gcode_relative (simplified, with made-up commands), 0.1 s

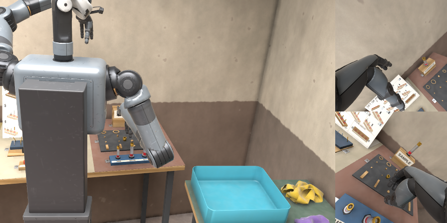R 451 -244 112, -1 -1 -100, 99 16 -1, 26, tips 17 26 124, 25 68 125, 6 68 125, -13 40 66. L 610 -21 547, 0 0 -100, -100 0 0, 96, tips 17 13 122, 29 -106 123, 6 -107 125, -18 -107 121. Camera -1084 -203 875, 92 -13 -38, -11 -99 9

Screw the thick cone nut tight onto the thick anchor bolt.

T1 G91 G1 X10.9 Y1.7 Z-5.1 A-0.1 B0.1 C3.8 S25.8
